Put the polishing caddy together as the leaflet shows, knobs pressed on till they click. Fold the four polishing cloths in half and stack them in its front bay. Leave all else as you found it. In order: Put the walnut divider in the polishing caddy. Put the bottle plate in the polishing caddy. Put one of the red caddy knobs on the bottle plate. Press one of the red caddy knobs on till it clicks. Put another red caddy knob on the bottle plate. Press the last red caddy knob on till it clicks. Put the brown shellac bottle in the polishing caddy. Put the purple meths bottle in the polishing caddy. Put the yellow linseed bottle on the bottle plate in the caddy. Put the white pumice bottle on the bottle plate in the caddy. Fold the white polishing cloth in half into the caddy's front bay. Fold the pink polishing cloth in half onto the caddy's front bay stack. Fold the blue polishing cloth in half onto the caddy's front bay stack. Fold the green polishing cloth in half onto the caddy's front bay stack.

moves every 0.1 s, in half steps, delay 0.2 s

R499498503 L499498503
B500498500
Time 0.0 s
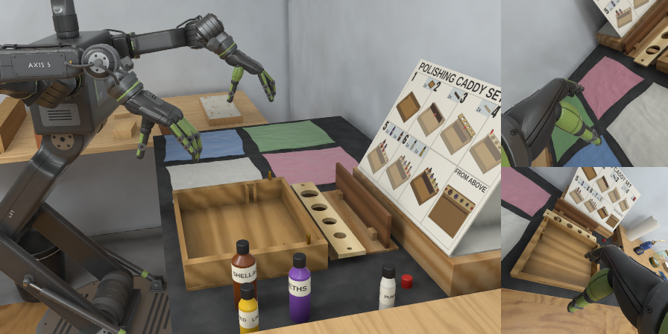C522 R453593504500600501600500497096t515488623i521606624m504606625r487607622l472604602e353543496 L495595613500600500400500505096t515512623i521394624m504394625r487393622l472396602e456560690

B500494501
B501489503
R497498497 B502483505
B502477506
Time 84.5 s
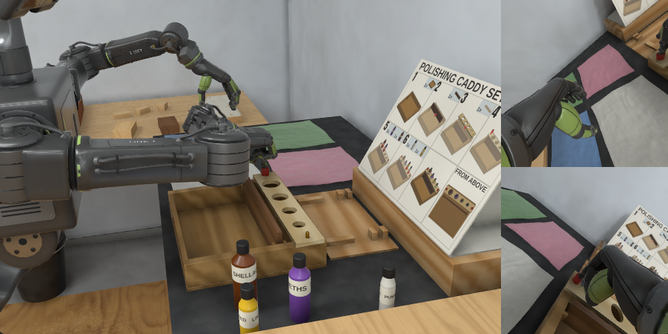C522 R501621550527593524585465540000t521544580i517549625m506543575r490540566l478539560e484577453 L473598604500600500402500480065t515493624i521413625m504413625r487413622l472410609e377566617

hold
R501532497
R501532497
hold
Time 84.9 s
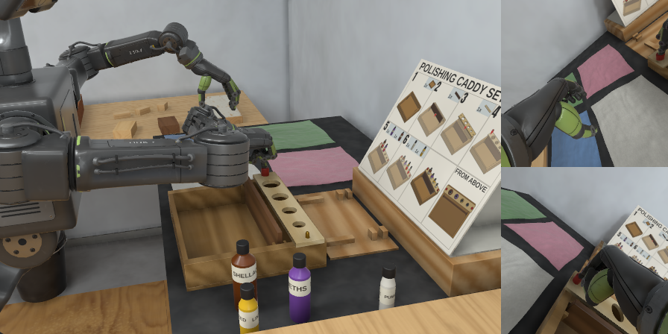C522 R501621550527593524585465540000t521544580i517549625m506543575r490540566l478539560e484577453 L473598604500600500402500480065t515493624i521413625m504413625r487413622l472410609e377566617

R501534497
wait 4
R501530497
R501524497
R501516497
R501510497494500507500
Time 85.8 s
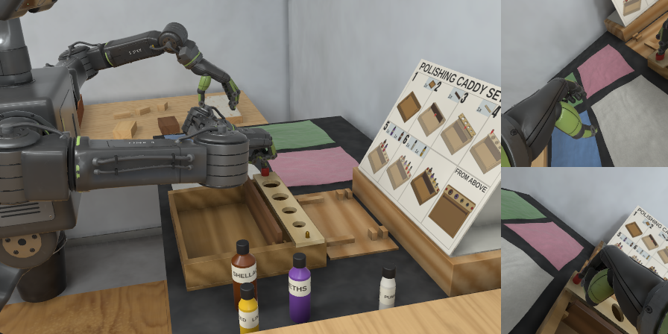C522 R501621550527593524585465540000t521544580i517549625m506543575r490540566l478539560e484577453 L473598604500600500402500480065t515493624i521413625m504413625r487413622l472410609e377566617

R502504499489500511500e497504508
R504502498484500513500i500500499
R504500500482500514500
R504500498480500515500
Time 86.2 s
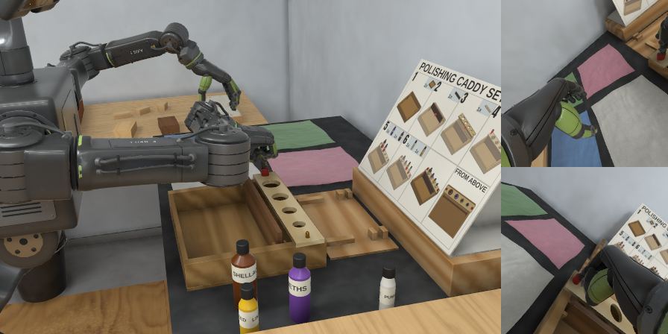C522 R501620551521596518586473542000t521544580i517547624m506543575r490540566l478539560e484577455 L474598604500600499402500480065t515493624i521413625m504413625r487413622l472410609e377566617

R502498499481500517500i500501500
R502496499483500516500
R502496499484500513500
R502496499485500511500
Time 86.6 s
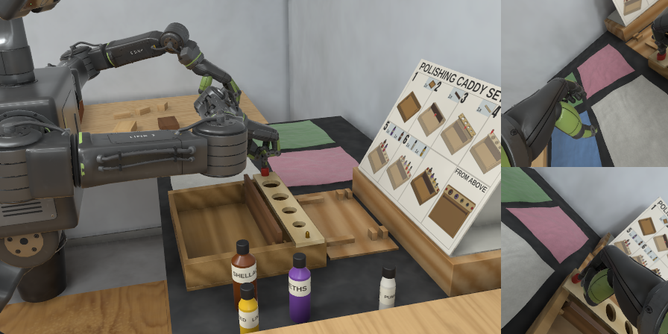C522 R502620551511599505589488545000t521544580i518546624m506543575r490540566l478539560e483574459 L474598604500600499402500480065t515493624i521413625m504413625r487413622l472410609e377566617

R502496499487500510500
R500494500491500508500
R499494498492502508500i500501500
R499496498495500504500
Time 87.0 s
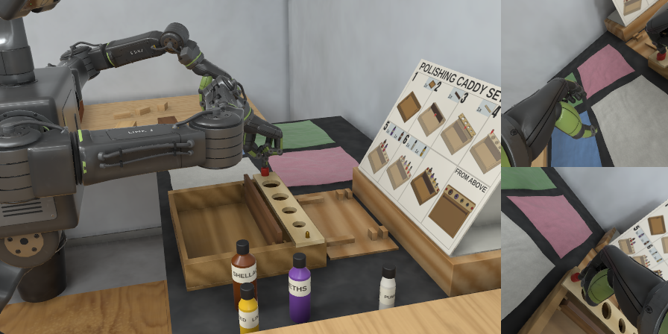C522 R503620551503600495589500545000t521544580i518545624m506543575r490540566l478539560e481572464 L474598604500600500402500480065t515493624i521413625m504413625r487413622l472410609e377566617

hold
R499498498500500500500i499503501
hold
Ri500502501
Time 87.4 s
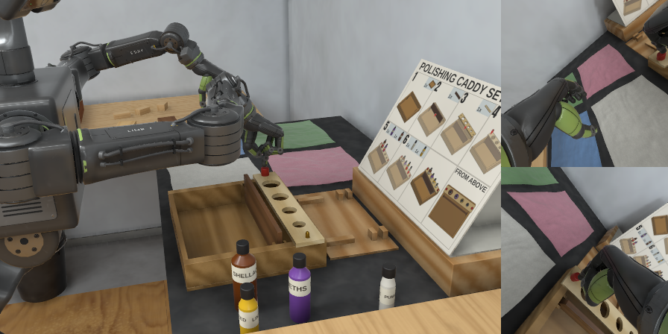C522 R503620551501600492589502545000t521543580i518545623m506543575r490540566l478539560e480572465 L474598604500600500402500480065t515493624i521413625m504413625r487413622l472410609e377566617

Ri500502501
Rt501502505i499510503
Rt498492529i497522505
Rt496468543i497542503
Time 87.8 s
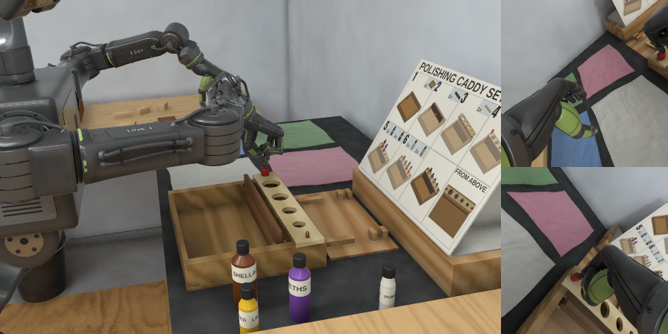C522 R503620551501600492589502545000t521544581i517549625m506543575r490540566l478539560e480572465 L474598604500600500402500480065t515493624i521413625m504413625r487413622l472410609e377566617

Rt495450535i499549498l501500500
Rt496453514i500536495
Rt499475500
Rt499489497i500507498
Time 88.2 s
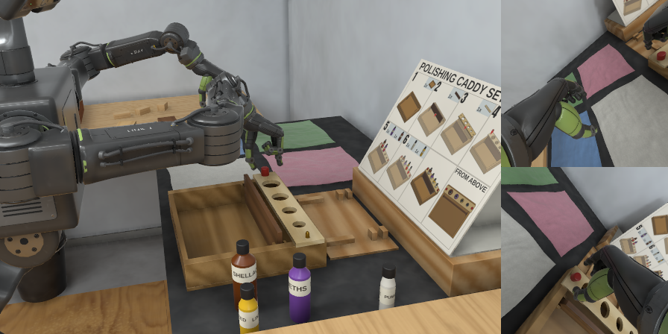C522 R503620551501600492589502545057t516499626i515599626m506543575r490540566l478539560e480572465 L474598604500600499402500480065t515493624i521413625m504413625r487413622l472410609e377566617

hold
Ri500501500
Rt500513501i500488502
Rt500518502
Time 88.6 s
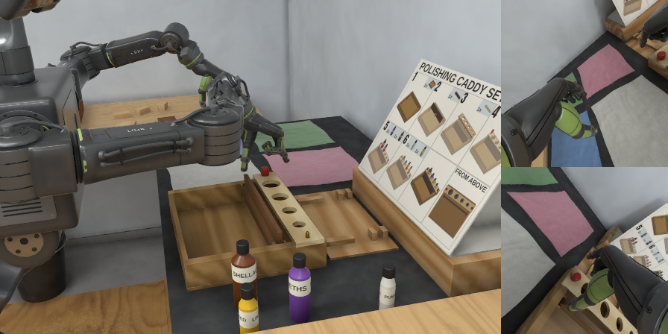C522 R503620551501600492589502545071t515488623i515606623m506543575r490540566l478539560e480572465 L474598604500600499402500480065t515493624i521413625m504413625r487413622l472410609e377566617

Rt500516501i500487501
Rt500513500i500489500
Rt500512500i500489500
Rt500514500i500489500
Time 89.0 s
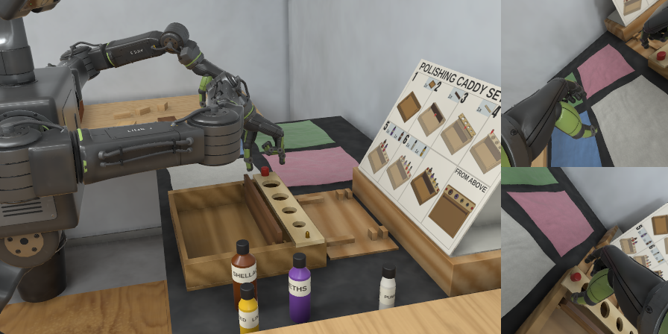C522 R503620551501600492589502545044t515508624i515589626m506543575r490540566l478539560e480572465 L474598604500600499402500480065t515493624i521413625m504413625r487413622l472410609e377566617

Rt500511500i500489500
Rt500508500i500489500
Rt500503499i500494499m500500499
Rt500498500i500498500m500501500
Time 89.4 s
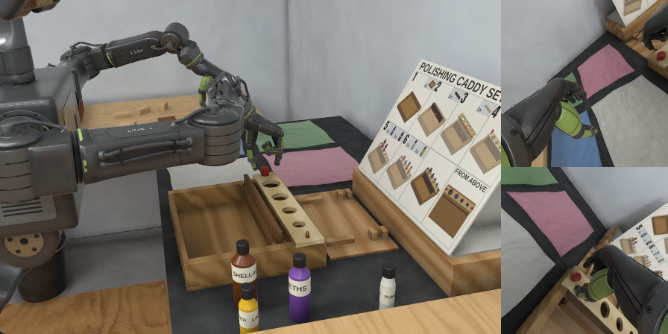C522 R503620551501600492589502545022t515522625i515575626m506543574r490540566l478539560e480572465 L474598604500600499402500480065t515493624i521413625m504413625r487413622l472410609e377566617

Rt501505499i501492499
Rt502521494i503477494m500500498r500500497l501501498
Rt500502500i500497500m500499500r500500499l501500500
Rt499494502i498507502m500500501r500500501
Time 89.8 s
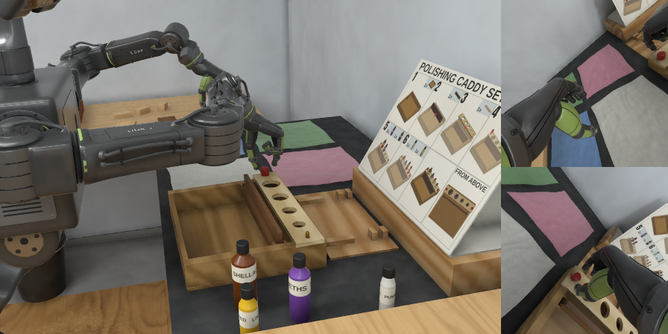C522 R503620551501600492589502545009t516529623i517563624m506544574r490540565l479539559e480572465 L474598604500600499402500480065t515493624i521413625m504413625r487413622l472410609e377566617

Rt499489503i498512503m500500501l500500501
R498500496
hold
R499500498
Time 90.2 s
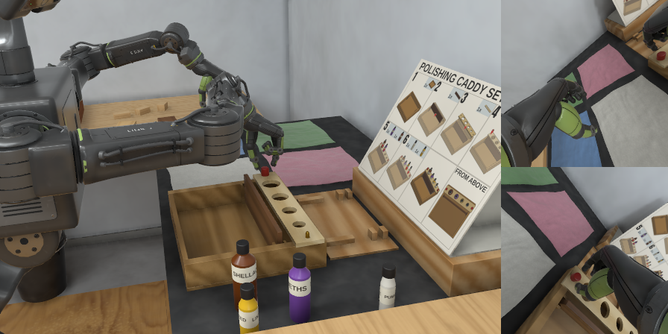C522 R503620551501600492589502545017t515524624i515569626m506544574r490540566l479539560e480572465 L474598604500600499402500480065t515493624i521413625m504413625r487413622l472410609e377566617

R499500498
R498502496
R498502496
R499502498
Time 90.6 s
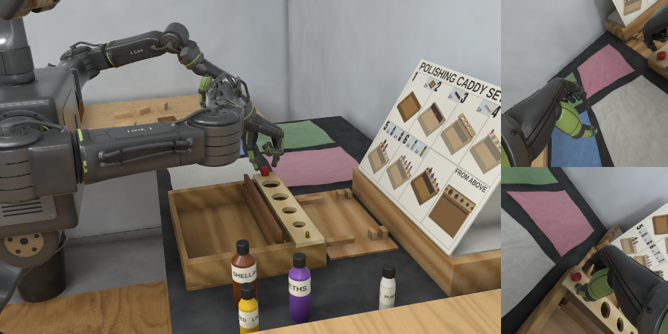C522 R503620551501600492589502545018t515524624i515570626m506544574r490540566l479539560e480572465 L474598604500600499402500480065t515493624i521413625m504413625r487413622l472410609e377566617

R499502498
R497504497
hold
R498502496
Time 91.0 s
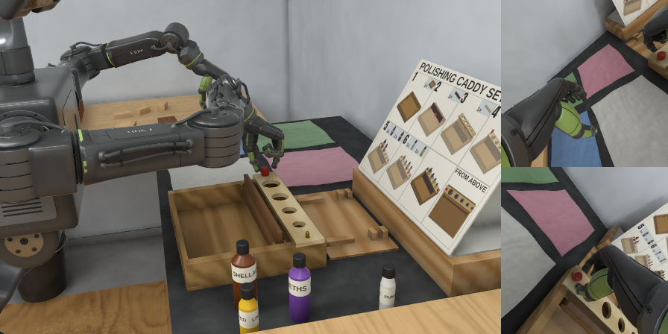C522 R503622551501600492589503545018t515524624i515570626m506544574r490540566l479539560e480573465 L474598604500600499402500480065t515493624i521413625m504413625r487413622l472410609e377566617

R499502498
R499502498
hold
R498500496
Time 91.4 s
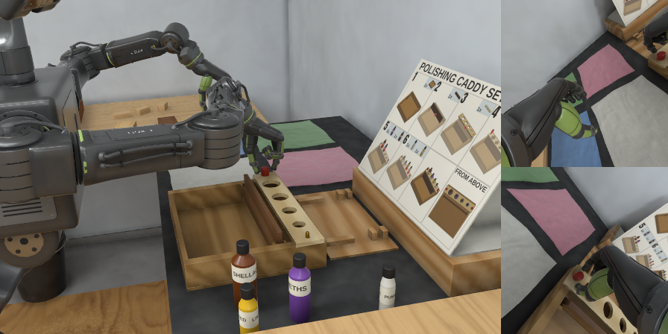C522 R503623551501600492589502545018t515524624i515570626m506544574r490540566l479539560e480573465 L474598604500600500402500480065t515493624i521413625m504413625r487413622l472410609e377566617

R498502496
hold
hold
R499500498
